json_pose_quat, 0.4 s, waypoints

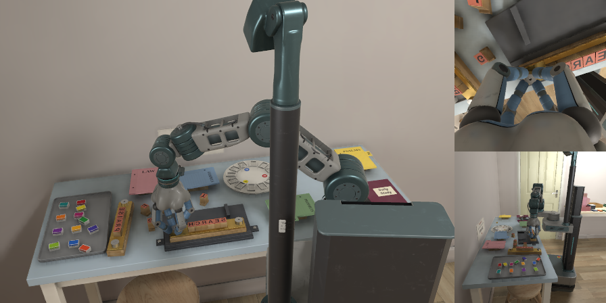R 235 467 55, 0 0 -100, -81 -59 0, 18, tips 0 -18 156, 19 0 156, 0 19 157, -18 0 156. Base. Camera -758 192 920, 85 9 -52, 8 -100 -4
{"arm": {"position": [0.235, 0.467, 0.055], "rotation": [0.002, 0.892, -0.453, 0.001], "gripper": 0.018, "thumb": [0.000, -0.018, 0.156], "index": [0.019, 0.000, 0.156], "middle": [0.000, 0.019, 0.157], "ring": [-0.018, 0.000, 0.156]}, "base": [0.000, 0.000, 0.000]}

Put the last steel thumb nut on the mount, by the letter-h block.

{"arm": {"position": [0.236, 0.467, 0.056], "rotation": [-0.003, 0.722, -0.692, 0.000], "gripper": 0.003, "thumb": [0.000, -0.011, 0.153], "index": [0.006, -0.002, 0.149], "middle": [0.001, 0.005, 0.150], "ring": [-0.004, -0.002, 0.149]}}
